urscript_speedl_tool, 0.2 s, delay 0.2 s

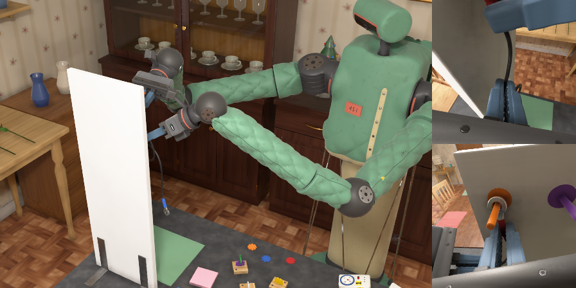R -208 640 1242, -35 29 -89, -94 -11 33, 8. L -181 727 1231, -84 53 14, 30 24 92, 4. Camera 1289, 1 52 85, 100 -1 0

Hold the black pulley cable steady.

speedl(in_tool([0.000, 0.000, 0.000, 0.00, 0.00, 0.00]), a=5) # right
rq_move(255) # right
speedl(in_tool([0.000, 0.000, 0.000, 0.00, 0.00, 0.00]), a=5) # left
rq_move(255) # left
